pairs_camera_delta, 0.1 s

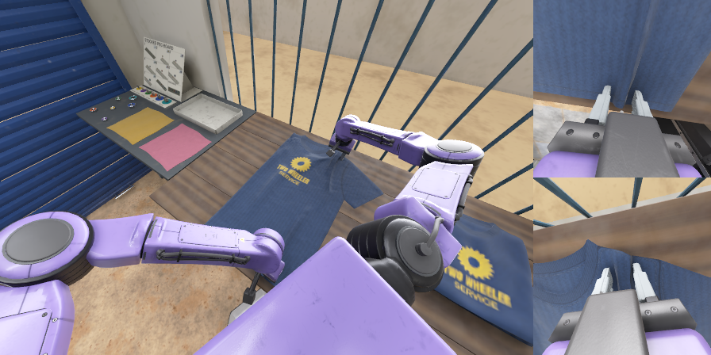R 342 -109 874, 17 40 90, 82 45 -35, 39. L -4 289 565, 0 61 79, 82 45 -35, 40. Base. Head -35 52. Camera 638, 0 -62 -79

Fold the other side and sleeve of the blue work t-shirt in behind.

R: position x=-1 y=+0 z=+4 rotation rx=-0.2 ry=+0.0 rz=+0.0 grip=-2 | L: position x=-3 y=-1 z=+4 rotation rx=-0.1 ry=-0.1 rz=+0.0 grip=-2 | base forward=+0 left=+0 turn_left=+0.0
